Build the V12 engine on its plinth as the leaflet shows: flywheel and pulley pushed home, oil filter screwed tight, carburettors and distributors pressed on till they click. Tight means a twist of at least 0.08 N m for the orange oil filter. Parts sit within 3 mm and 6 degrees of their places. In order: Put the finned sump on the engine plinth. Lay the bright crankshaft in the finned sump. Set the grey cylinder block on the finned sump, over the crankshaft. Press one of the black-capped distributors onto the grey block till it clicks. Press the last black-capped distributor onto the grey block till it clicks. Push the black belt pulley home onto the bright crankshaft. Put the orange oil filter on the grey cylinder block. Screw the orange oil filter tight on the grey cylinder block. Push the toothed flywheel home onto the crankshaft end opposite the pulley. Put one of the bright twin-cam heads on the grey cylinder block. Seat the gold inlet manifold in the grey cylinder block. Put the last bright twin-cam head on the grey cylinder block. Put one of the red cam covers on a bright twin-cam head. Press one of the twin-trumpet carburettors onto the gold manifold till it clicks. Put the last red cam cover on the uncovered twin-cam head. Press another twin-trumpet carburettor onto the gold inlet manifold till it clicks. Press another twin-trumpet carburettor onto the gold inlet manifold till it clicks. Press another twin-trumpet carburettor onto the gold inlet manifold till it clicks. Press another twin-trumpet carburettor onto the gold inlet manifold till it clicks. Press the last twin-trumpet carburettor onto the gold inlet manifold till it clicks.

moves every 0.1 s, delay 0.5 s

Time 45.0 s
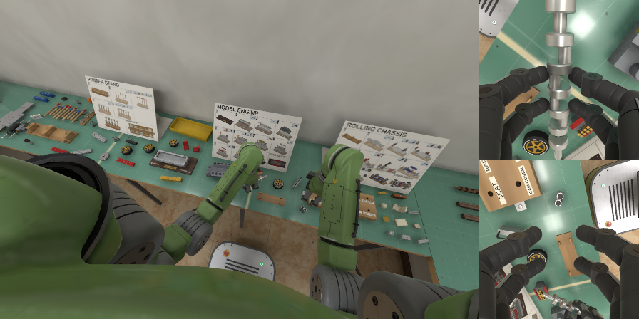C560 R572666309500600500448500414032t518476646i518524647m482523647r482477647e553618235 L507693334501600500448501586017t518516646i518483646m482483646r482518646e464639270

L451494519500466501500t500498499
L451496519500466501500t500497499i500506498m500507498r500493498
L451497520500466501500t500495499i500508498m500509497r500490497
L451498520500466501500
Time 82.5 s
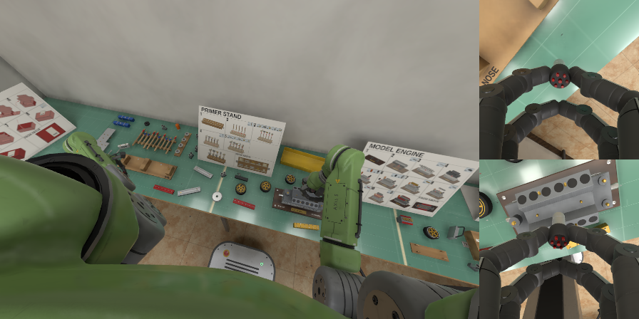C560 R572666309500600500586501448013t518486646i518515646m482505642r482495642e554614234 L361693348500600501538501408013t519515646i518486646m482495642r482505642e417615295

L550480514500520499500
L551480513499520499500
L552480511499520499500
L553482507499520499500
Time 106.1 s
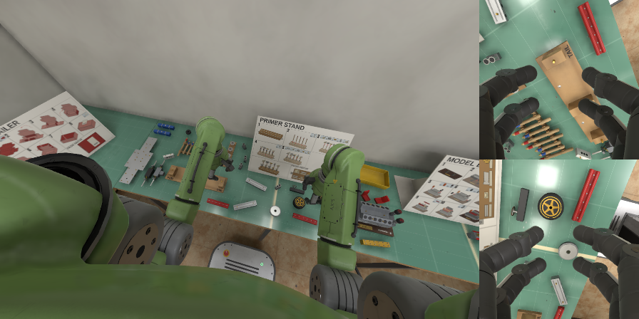C560 R572665309500600501498501400028t518478647i518522647m482522647r482478647e554619235 L481665335501600500428500431043t518529646i518471646m482471647r482529646e459618262

B526542500
B529548499
B529549499
B527545500
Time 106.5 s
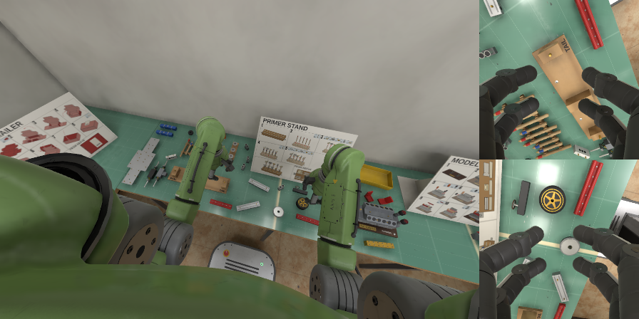C559 R571665309500600501498501400028t518478647i518522647m482522647r482478647e552619236 L481665335500600500428500431043t518529646i518471646m482471647r482529646e458618264

L504498496500500501500 B523538500
L505497494 B516526500
B508513500
hold
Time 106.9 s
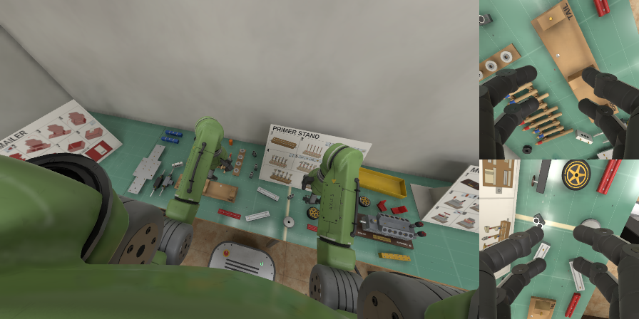C560 R571665309500600501499501400028t518478647i518522647m482522647r482478647e551619237 L480665335501600500428500431043t518529646i518471646m482471647r482529646e456618265

hold
hold
hold
hold
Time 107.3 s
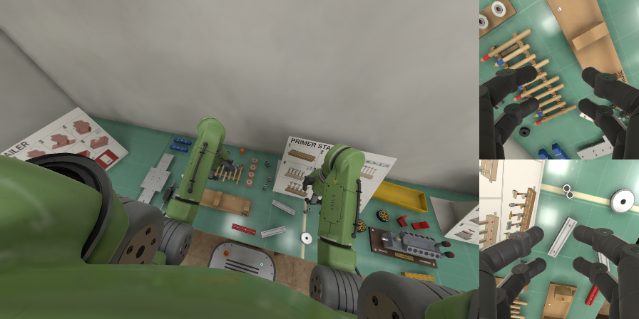C560 R573665307501600500498500400028t518478647i518522647m482522647r482478647e555619233 L482665333500600499428499431043t518529646i518471646m482471647r482529646e460617261

hold
hold
hold
hold
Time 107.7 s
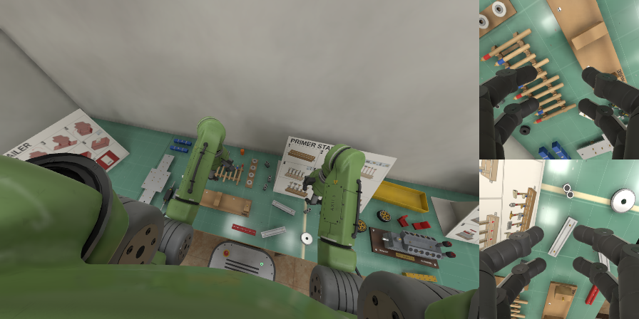C559 R571665309500600501498501400028t518478647i518522647m482522647r482478647e552619236 L480665335500600500428499431043t518529646i518471646m482471647r482529646e458618264

L494506510504507503500
L487514525508515507500
L483519534511519508500
L480521538513521508500
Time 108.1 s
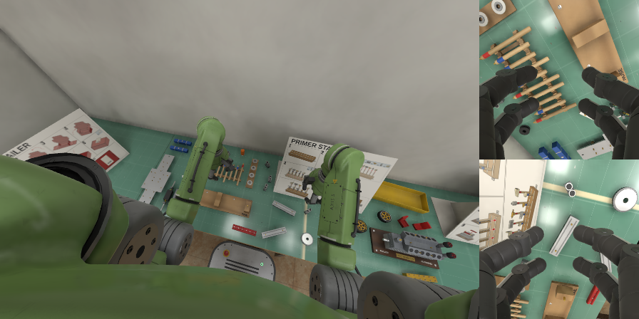C560 R572665309500600501498501400028t518478647i518522647m482522647r482478647e553619235 L481665335500600499428499430043t518529646i518471646m482471647r482529646e459618262

L478521538514523508500
L478521537515523507500
L478521537516523505500
L478522538517523504500
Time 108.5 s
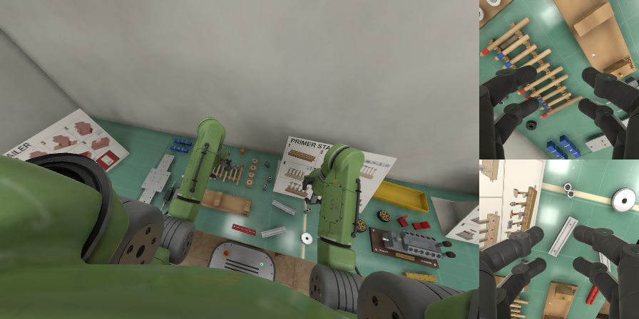C559 R571665309500600501498501400028t518478647i518522647m482522647r482478647e553619236 L478668340495600505421499438043t518529646i518471646m482471647r482529646e459622266

L478522538518523503500
L477522538518523502500
L478521537517522500500
L479519534516520499500
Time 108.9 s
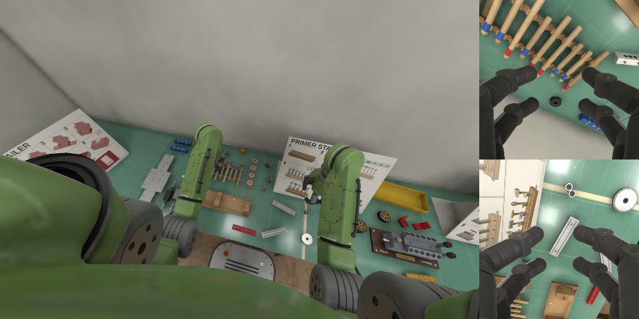C560 R571665309500600501498501400028t518478647i518522647m482522647r482478647e553619235 L469678357490596525406499467043t518529646i518471646m482471647r482529646e459631267

L482515527513517499500
L486511520510512499500
L492505511507506499500
L497501502503502500500
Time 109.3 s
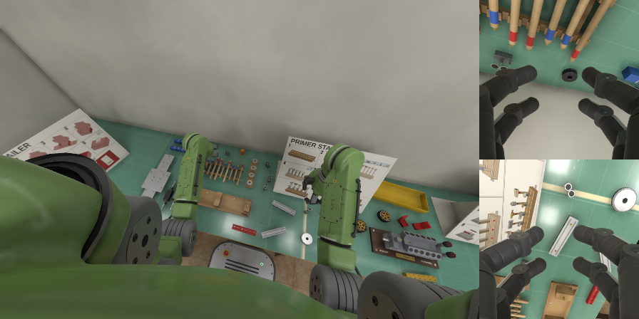C560 R571665309500600501498501400028t518478647i518522647m482522647r482478647e553619235 L460688377502586551400500504043t518529646i518471646m482471647r482529646e457639269

hold
hold
hold
L500499500
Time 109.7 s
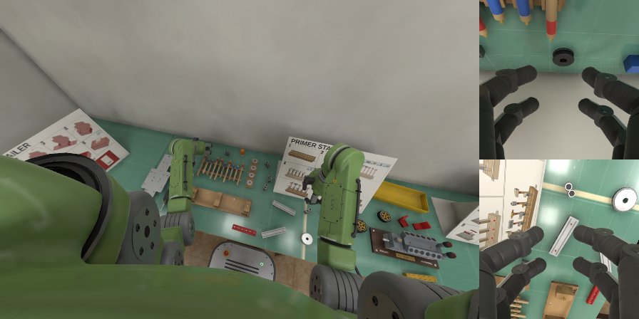C560 R572665309500600501498501400028t518478647i518522647m482522647r482478647e553619235 L454694388516577561403500525043t518529646i518471646m482471647r482529646e455640273

L501505505e499492507
L504514515e498492517
L505520520
L505521518
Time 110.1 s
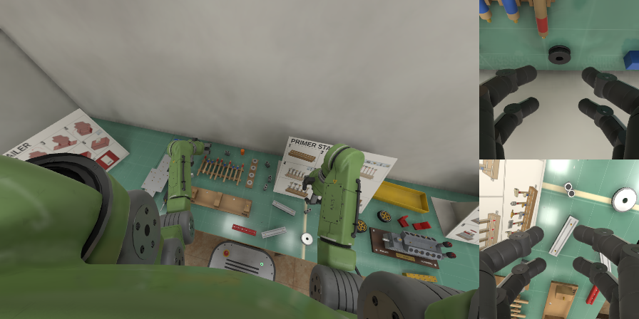C560 R571665309500600501498501400028t518478647i518522647m482522647r482478647e553619235 L453694389517576563404499527043t518529646i518471646m482471647r482529646e454641273

L504517513
L503514508
L502510504
hold
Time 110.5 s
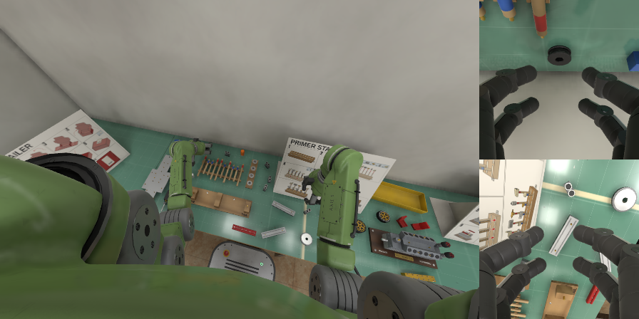C560 R571667309500600501498501400028t518478647i518522647m482522647r482478647e553620235 L454700393517576563404499527043t518529646i518471646m482471647r482529646e454640280

hold
hold
Li500499501
hold
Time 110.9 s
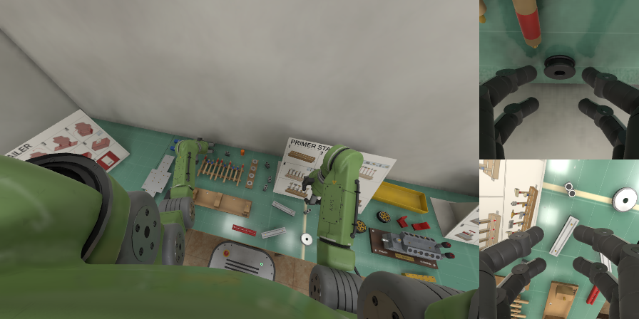C560 R571666309500600501498501400028t518478647i518522647m482522647r482478647e553620234 L456707398517576563404499527043t518529646i518471646m482471647r482529646e454639285

hold
Lt500495500i500504501m500505500r500495500
hold
Lm500505500
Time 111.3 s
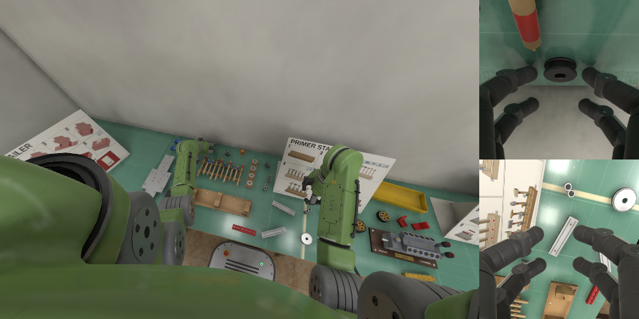C560 R571666309500600501498501400028t518478647i518522647m482522647r482478647e553620235 L456708399517576563404499527042t518529646i518471646m482471647r482529646e454639286

Lt500495500i500505500m500505500r500495500
L499502499t500495500i500506500m500505500r500495500
Lm500505500
Lt500495500m500505500r500495500
Lt500495500i500506499m500505500r500495500
